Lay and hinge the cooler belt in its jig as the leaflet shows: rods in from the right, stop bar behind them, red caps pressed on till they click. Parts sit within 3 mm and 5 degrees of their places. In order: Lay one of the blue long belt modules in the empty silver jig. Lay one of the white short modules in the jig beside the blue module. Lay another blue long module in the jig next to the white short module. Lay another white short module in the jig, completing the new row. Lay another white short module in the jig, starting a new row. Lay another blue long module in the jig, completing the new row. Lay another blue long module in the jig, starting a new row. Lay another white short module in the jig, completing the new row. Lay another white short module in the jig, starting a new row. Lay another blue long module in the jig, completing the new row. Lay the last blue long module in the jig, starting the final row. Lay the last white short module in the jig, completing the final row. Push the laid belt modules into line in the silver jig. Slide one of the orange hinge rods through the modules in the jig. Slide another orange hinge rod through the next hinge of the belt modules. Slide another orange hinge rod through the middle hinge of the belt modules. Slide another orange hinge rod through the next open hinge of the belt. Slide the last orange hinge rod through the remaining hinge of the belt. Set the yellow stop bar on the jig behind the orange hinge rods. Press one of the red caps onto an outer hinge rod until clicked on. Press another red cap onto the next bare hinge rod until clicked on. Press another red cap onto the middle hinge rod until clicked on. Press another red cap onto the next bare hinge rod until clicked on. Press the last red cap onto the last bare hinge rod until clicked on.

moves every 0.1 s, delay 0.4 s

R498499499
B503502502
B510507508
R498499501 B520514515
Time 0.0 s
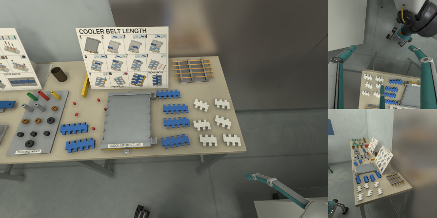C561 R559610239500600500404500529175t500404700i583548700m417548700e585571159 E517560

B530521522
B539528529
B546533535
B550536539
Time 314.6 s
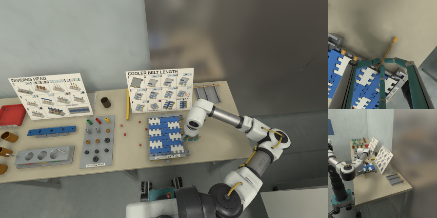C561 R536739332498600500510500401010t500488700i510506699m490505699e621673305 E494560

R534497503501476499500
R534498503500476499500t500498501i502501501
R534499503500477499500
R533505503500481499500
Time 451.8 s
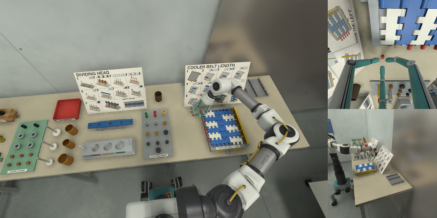C561 R551741379463593495463481409022t500482700i515509699m486509700e622664305 E494560

R498506499
hold
R499500498
hold
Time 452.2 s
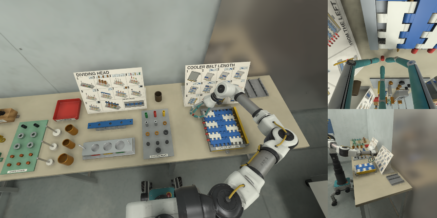C561 R550746379451587495466475410022t500482700i515509699m486509700e623668303 E494560

Rt500505500i496497500m504497500
hold
Rt500505500i496497500m505497500
Rt500502499i498499499m502499499
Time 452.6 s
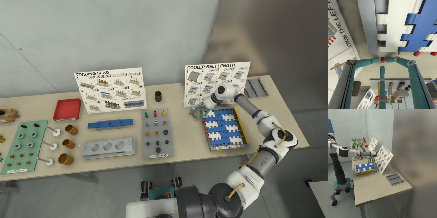C561 R550747379450587495465475410022t500482700i515509699m486509700e623668303 E494560

Rt500506498i493496497m507496497
Rt500507498i491495497m508496497
Rt500506498i493494497
hold
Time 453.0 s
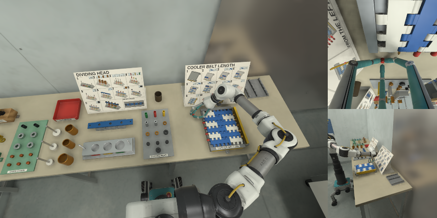C561 R550747379450587495465475410012t500487700i512507700m490505699e623668303 E494560

Rt500503499i496495498m502499499
hold
Ri496495498
Ri497495498
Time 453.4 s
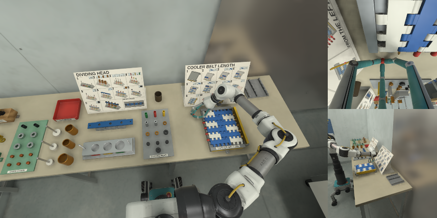C561 R550747379450587495465475410007t500489699i510507699m494504698e623668303 E494560

R499498499
R500495499
R501492499
R502487498501499496500
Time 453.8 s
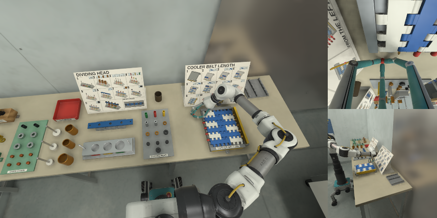C561 R550747379450587495465475410008t500488699i510507699m494504698e623668303 E494560

R501484497502499491500
R499483494503498483500
R496486492504498475500t500504499i495494498
R494490490505497467500t500505499m503499499
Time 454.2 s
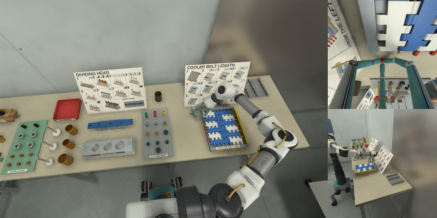C561 R550745379451587495465475409008t500488699i511506699m494504698e623668302 E494560

R493494489506497462500i494493498m504498499
R493495489506496459500t500506498e465473538
R493497489506496458500i493493497e457474542
R493497489505496458500
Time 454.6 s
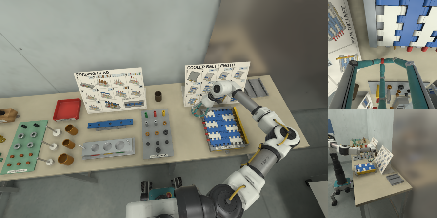C561 R551742377473596498463488408008t500488699i511506699m494504698e621662306 E494560

R493499489505497458500
R493500489504497459500
R493502489504497459500e428490541
R496504490504497463500e427490535
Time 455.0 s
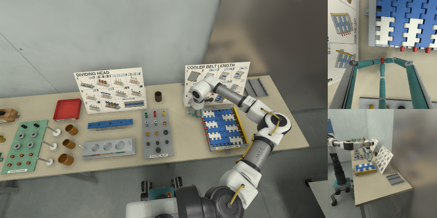C561 R552742374519598504467510406007t500489699i511506699m494503698e608653319 E494560

R499506492503498468500
R504508494502499478500
R507509496501499486500
R508508498
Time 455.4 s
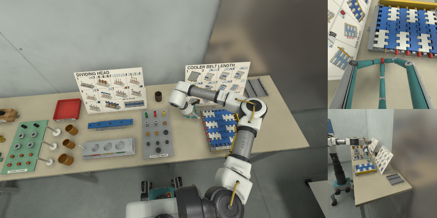C561 R554741371560579510479527406007t500489699i511506699m494503698e586649333 E494560

R506506499
R503503499500500499500
hold
hold
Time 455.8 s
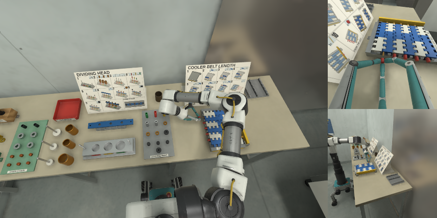C561 R557743370575565512487533406007t500489699i511506699m494503698e576651337 E494560

R499499499
hold
hold
R500499499502501500500
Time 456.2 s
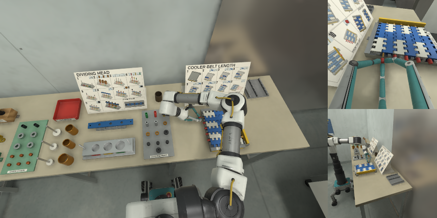C561 R558744370576564512487533406007t500489699i511506699m494503698e576651337 E494560

R501499499504503501500
R502499499506505501500
R504499499507506501500
R505499500507506501500
R505499500
R506499500
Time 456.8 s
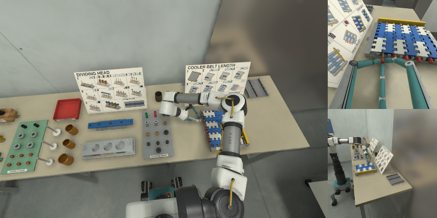C561 R559744370576564512484536408007t500489699i511506699m494503698e576651337 E494560

R506499499
R506499500
R506499500
R506500500
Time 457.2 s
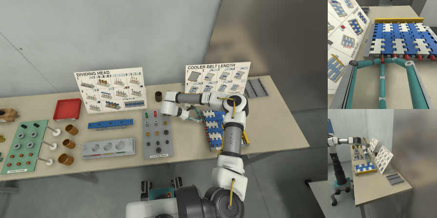C561 R560745370576564512479541411007t500489699i511506699m494503698e578652337 E494560

R507500499
R506500499
R506499499
R506500499
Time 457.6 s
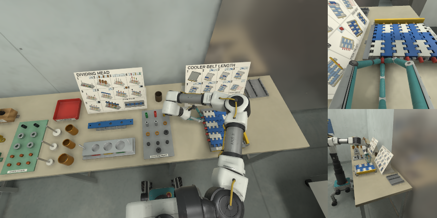C561 R563745371576564512479541411007t500489699i511506699m494503698e580651336 E494560

hold
hold
R504500499
R502500499
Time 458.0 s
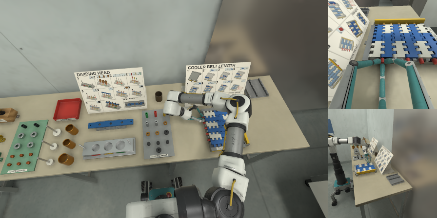C561 R564745371575565512479541411007t500489699i509506698m494504698e582651336 E494560

R500500499500499500500t500504499i496492498
R498500498500498500500
R498500497500495500500
R499500497500494500500
R501500497500494500500
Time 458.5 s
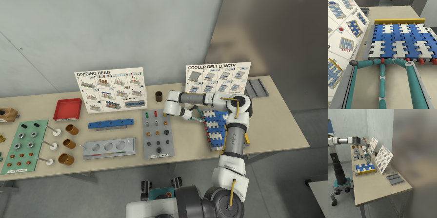C561 R565745371575564512479541411007t500490699i509506698m494504698e582651336 E494560

R503500498500495500500
R505500499
R506500500
R507500500
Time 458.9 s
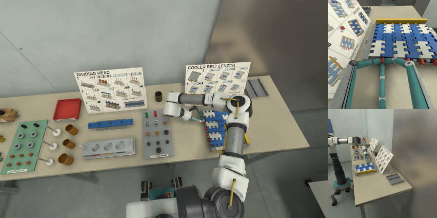C561 R564745371575565516484541410007t500488699i510505699m494503698e582651335 E494560

hold
R507501501
hold
hold
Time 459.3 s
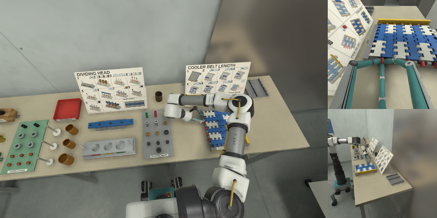C561 R564745371574565518487540409007t500488699i509506698m494503698e583650335 E494560

R505501500501501499500t500507498i496491499m507497497
R503501500501503500500t500509497i494489497m510496495
R501500500501505500500m510495495
R499500500500506500500
